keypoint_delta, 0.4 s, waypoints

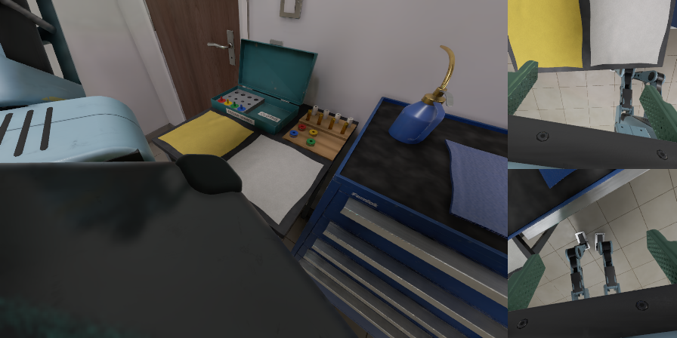R 367 49 40, 1 100 1, 58 0 -81, 110. L -34 -1 426, 0 100 1, 58 0 -81, 110. Base. Head 54 49. Camera 394, 0 75 66, 100 0 0

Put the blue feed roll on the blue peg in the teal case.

R499499500500501500500500500 L498500500501500501501500501 B475547417
